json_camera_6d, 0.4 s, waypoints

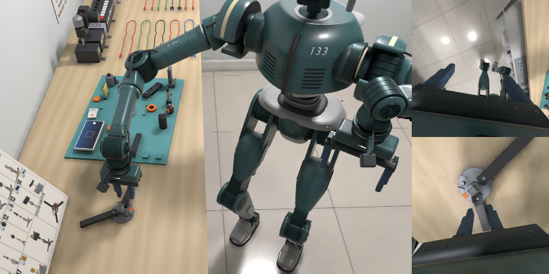R -249 177 1214, 1 71 71, -99 -11 12, 31. L 313 78 838, 0 70 71, -85 -38 37, 110. Base. Camera 1025, 0 -70 -71
{"right": {"position": [-0.249, 0.177, 1.214], "rotation": [-0.163, 0.698, -0.697, -0.987, -0.111, 0.120], "gripper": 0.031}, "left": {"position": [0.313, 0.078, 0.838], "rotation": [-0.528, 0.607, -0.595, -0.849, -0.375, 0.371], "gripper": 0.110}, "base": [0.000, 0.000, 0.000]}

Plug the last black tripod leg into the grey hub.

{"right": {"position": [-0.249, 0.045, 1.300], "rotation": [-0.108, 0.703, -0.703, -0.994, -0.072, 0.081], "gripper": 0.035}, "left": {"position": [0.313, 0.078, 0.838], "rotation": [-0.528, 0.606, -0.595, -0.849, -0.375, 0.371], "gripper": 0.110}, "base": [0.000, 0.000, 0.000]}
